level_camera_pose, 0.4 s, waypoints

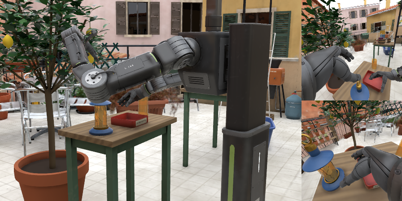R -136 315 1647, -68 64 -37, -48 0 88, 80, tips 12 -7 104, 18 85 106, 3 86 105, -10 86 102, -24 85 87. L -249 77 1530, 49 73 48, 35 34 -87, 50, tips 13 -8 105, 20 -70 106, 5 -71 105, -8 -34 56, -18 -33 50. Base. Camera 448, 0 18 98, 100 0 0
R466579662432564463452500588080t500500500i500500500m500500500r500500500l500500500 L438519632549573548535534413050t500500500i500500500m500500500r500500500l500500500 B500500500

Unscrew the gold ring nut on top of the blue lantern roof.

R466579662432564463452500588079i500501500r500501500 L439532644530593522497524403049m500501500l500500499
